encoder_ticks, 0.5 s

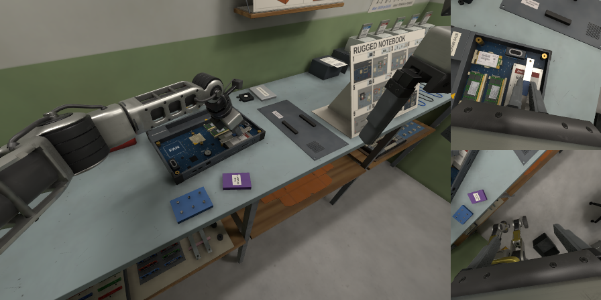R joints -14 121 38 125 -54 88 -131, 306 -264 1140, 0 0 -100, 0 -100 0, 110. L joints 73 6 -79 56 -105 60 -9, 593 -53 903, 26 -40 -88, -83 -55 0, 14. Torso joints 436. Base. Camera 120 -2 1309, 69 -2 -72, -3 -100 0
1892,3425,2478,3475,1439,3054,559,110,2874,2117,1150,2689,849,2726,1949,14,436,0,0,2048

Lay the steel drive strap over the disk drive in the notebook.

1891,3425,2478,3474,1438,3054,558,110,2863,2114,1146,2681,842,2714,1951,0,436,0,0,2048
